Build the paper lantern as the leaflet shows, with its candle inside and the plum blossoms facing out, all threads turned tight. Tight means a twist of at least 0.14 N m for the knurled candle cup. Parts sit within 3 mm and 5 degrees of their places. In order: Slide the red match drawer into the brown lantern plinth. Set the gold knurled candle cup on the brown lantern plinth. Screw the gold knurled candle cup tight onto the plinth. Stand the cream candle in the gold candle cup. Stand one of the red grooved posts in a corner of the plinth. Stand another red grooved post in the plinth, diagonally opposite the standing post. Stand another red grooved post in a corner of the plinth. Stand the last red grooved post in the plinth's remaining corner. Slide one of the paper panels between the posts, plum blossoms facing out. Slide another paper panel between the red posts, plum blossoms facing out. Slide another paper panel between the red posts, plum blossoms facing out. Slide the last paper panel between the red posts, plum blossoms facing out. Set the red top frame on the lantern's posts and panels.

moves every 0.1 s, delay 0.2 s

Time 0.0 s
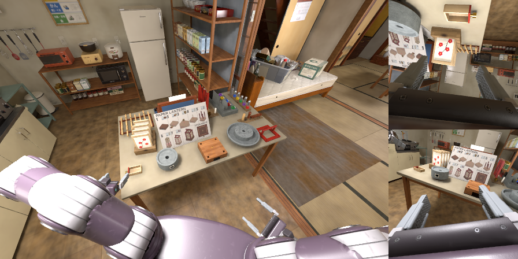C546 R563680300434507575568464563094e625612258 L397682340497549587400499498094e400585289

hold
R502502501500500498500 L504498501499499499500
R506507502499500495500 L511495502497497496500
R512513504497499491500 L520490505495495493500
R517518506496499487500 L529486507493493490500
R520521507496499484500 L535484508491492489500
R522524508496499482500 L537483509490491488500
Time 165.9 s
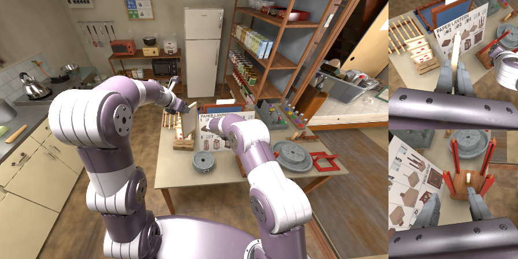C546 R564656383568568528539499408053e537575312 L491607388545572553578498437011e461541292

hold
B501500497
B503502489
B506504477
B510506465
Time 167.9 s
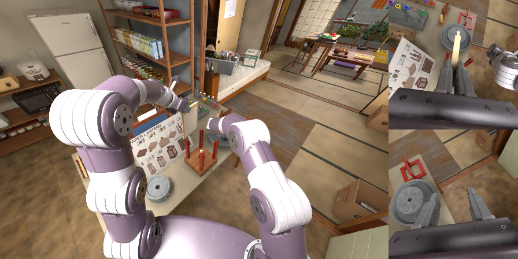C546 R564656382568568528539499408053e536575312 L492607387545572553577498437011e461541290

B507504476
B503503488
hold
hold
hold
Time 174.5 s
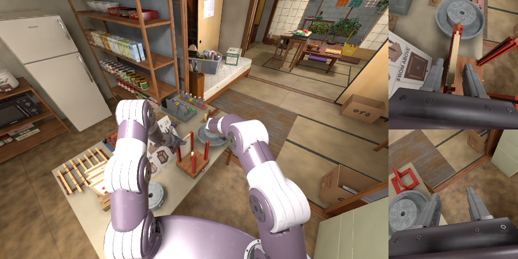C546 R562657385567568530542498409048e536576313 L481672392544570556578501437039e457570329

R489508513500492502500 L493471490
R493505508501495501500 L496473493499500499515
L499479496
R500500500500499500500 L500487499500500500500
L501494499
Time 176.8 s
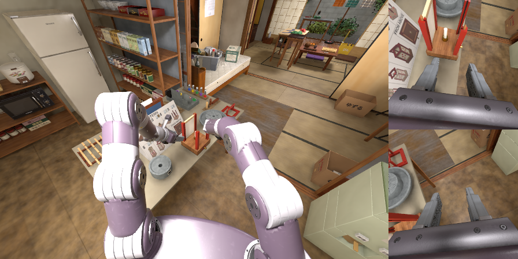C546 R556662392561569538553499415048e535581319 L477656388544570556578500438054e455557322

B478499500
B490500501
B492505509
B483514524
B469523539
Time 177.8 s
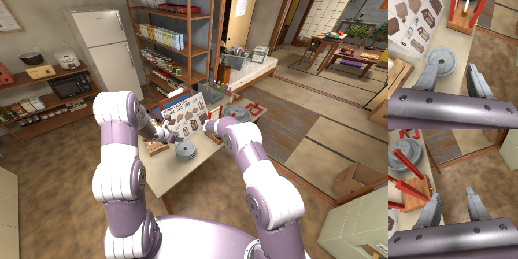C546 R557661391562569538554499416048e540580317 L478656387545570556578500438054e460557321

R506502502500500501500 B485511520
B496505506
B501505499
B503512496
B503519495
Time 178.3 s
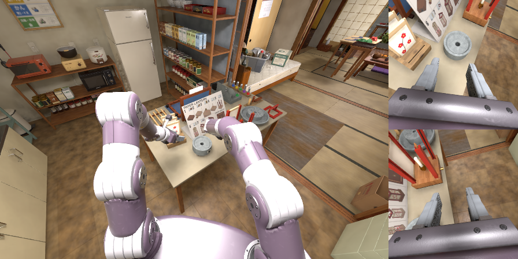C546 R557662392561569538553499415048e536581317 L478656388544570556578500437054e456557319

B502526494
B502533493
B504539492
B505543491
B505548490
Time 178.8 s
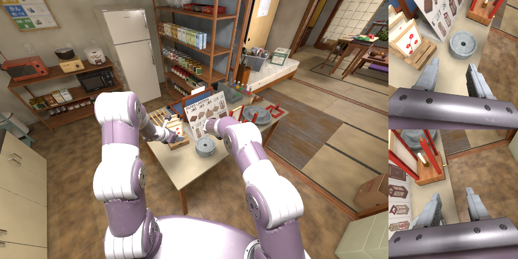C546 R556662392561569538554499416048e536581315 L477656388544570556578500438054e456557318

B505553488
B506558487
B507561487
B507564487
B507567486
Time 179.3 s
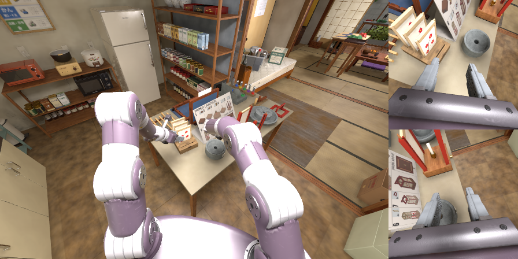C546 R556662392561570538553499415048e537581315 L477656388544570556578500438054e457557317

B508569485
B508571484
B508571485
B508573484
B508572485
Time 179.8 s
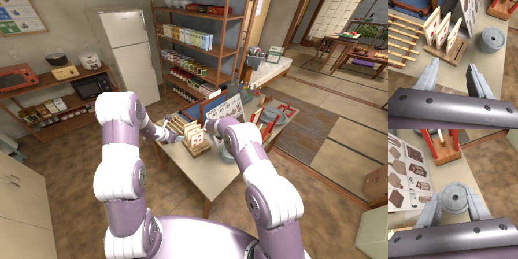C546 R556662392561569538553499415048e538581315 L477656388544570556578500438054e458557317

B507571485
B507570485
B508568485
B508565486
B507562487
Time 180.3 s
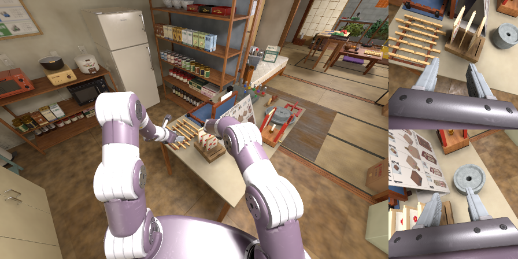C546 R556662392561569538553499415048e538581315 L478656388544570556578500438054e458557317

B506558487
B505554488
B505549489
B505544491
B504539492
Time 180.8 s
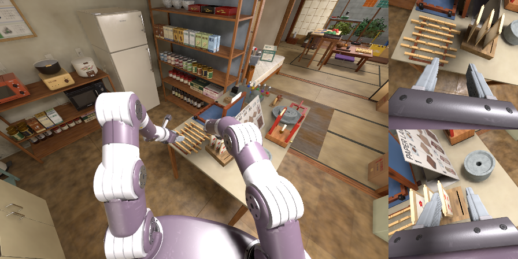C546 R557662392561569538553499415048e538581315 L478656388544570555578500438054e458557317

B503533493
B503527494
B502520496
B501514497
B501508498
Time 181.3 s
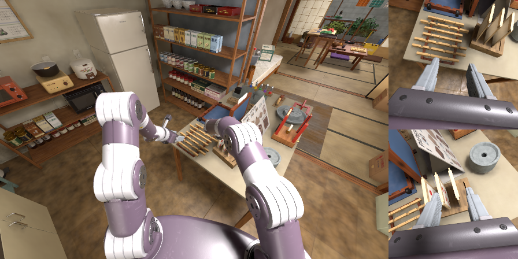C546 R557662392561569538553499415048e537581315 L478656388545570555578500437054e457557317

hold
hold
hold
hold
hold
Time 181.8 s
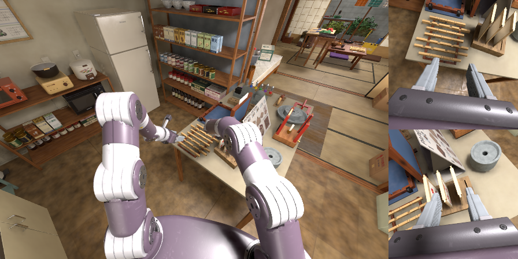C546 R556662392561570538553499415048e535581315 L478656388544570555578500437054e455557318

hold
hold
hold
R502506503500498500496
R502513508500497501490
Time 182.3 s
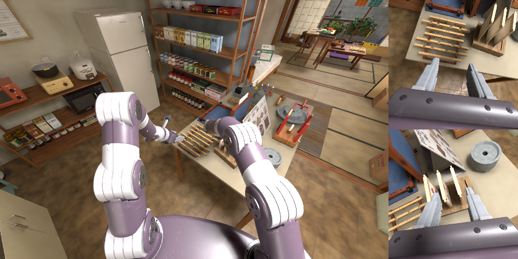C546 R556662392561569538553499415048e535581315 L477656388544570556578500438054e455557318

R502521513499495501500
R503526517499494501500
R504530519500493501500
R505530519500493501500
R507527517500495501500
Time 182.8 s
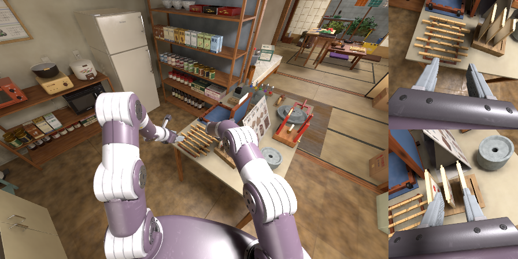C546 R557672398557571541559498420038e536588319 L477656388544570556578500438054e455557318

R510523515500496501500
R510517511
R509511507501499500500
R506505503
hold
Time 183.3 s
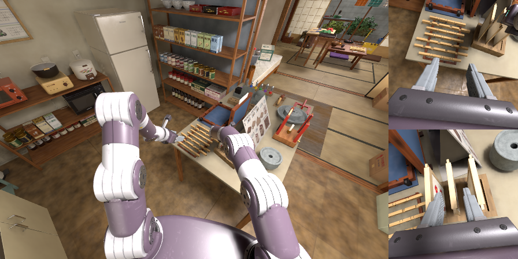C546 R561685406553572544565499424038e539602325 L477656388544570556578500438054e455557318

hold
hold
R502502501
R503504503500500500462
R503503502
hold
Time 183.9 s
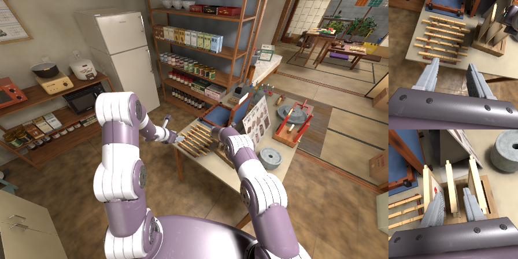C546 R562686408554571545565499424038e540604326 L477656388544570556578500438054e455557318

hold
hold
hold
R501498498
R501490498
R500479499
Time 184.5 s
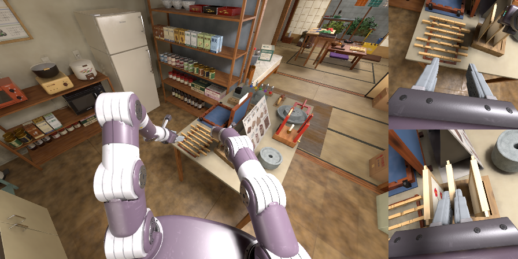C546 R563687408554572545565499424011e540606326 L477656388544570556578500438054e455557318

R500470499
R501465498 L502499499500500500497
R501460498 L509501501500501500497
R501455498 L518502505
R501449498 L529504509500502500500
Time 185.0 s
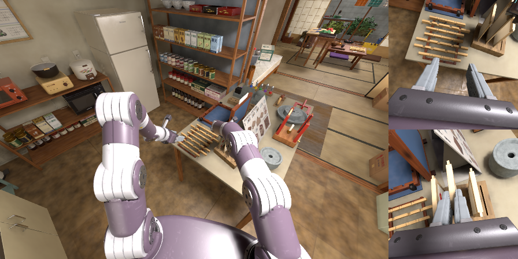C546 R563674408553571545565499424011e540597324 L478656388545570555578500437050e455557318

R501445498 L537506512500503500494
R501443498 L544508514501504500500
R501443498 L547508516501504500496
R501444497 L548508516500504500500
R501443498 L549508516500504500500
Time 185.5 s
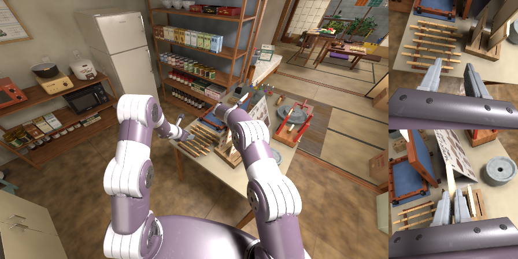C546 R562647408553572545565499424011e541581319 L496660394547570553575500433040e463562323

R502443498 L549508516501503500500
R502444499501500500500 L549508516501503500500
R505443500503500499500 L549508516500504500500
R509444502505500497500 L549508517500504499497
R515446505508499494500 L548508517501504499500
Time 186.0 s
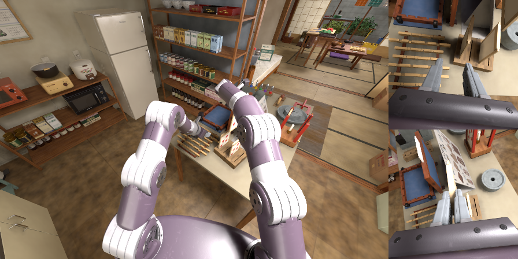C546 R563618408553571546565500424011e542570313 L521665404550571549570500429041e477572329

R521448508510498492500 L546510517501504500500
R526452511513497491500 L539517516
R527457513515497489500 L531525516
R527461513516496489500 L523528515
R524463512516495489500 L517526514
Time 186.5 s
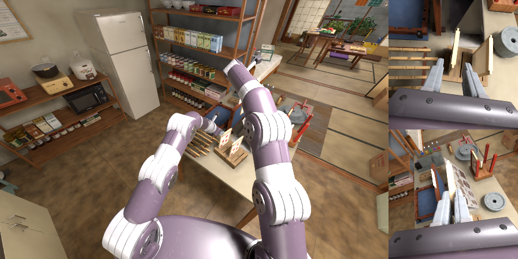C546 R573591413559555559568505427011e545566311 L544673413553571546566500425038e490588334

R520466511515492489500 L513520511
R515469509513490489500 L510513508
R510472506511487490500 L505506504
R505475505508485490500
R500481502505484491500
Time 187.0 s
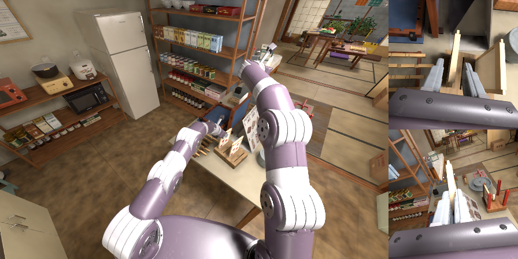C546 R584573420558526577578508438011e550561306 L552684419553571546566500425038e495608337

R497488499503483492500
R494497495500482494500 L498499499500501500500
R491504491496481495500
R489511487493482497500
R488516484491483498500
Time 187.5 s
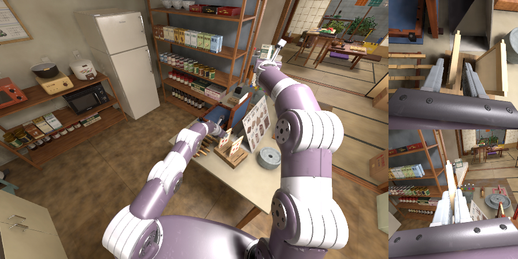C546 R584567420534515593594499465011e556555298 L552684420554571546565500424038e495610337

R488521481489484498500
R488524477488485499500
R490529472485488500500
R492532468484489500500
R495533465483490501500
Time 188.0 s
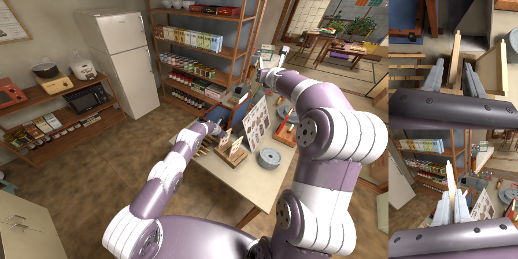C546 R578577411507531595600493495011e559548289 L552684420554571546565500424038e494610338

R495533463482491501500
R495534462481492501500
R496533463482493501500
R496533466484494501500
R497530472486495501500
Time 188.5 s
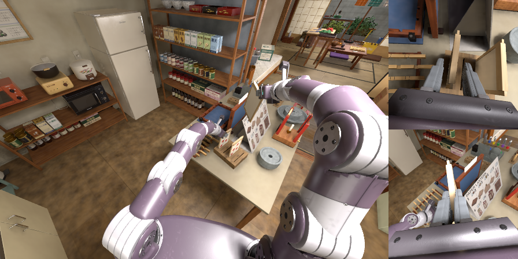C546 R575594393491559580599496514011e561544281 L552684420554571546565500424038e494610338

R497526482491496501500
R498520492496498500500
R499511497
hold
R499499499500500500500
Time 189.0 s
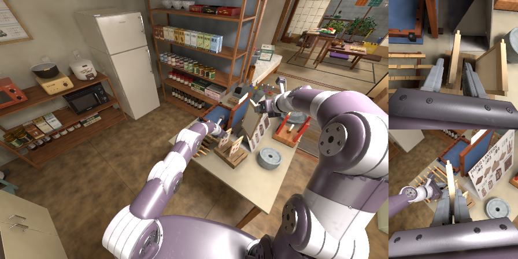C546 R574607383485571569598500521011e562543280 L552684420554571546565500424038e494610338

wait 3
R498499499
L498499499
R498498499
hold
hold
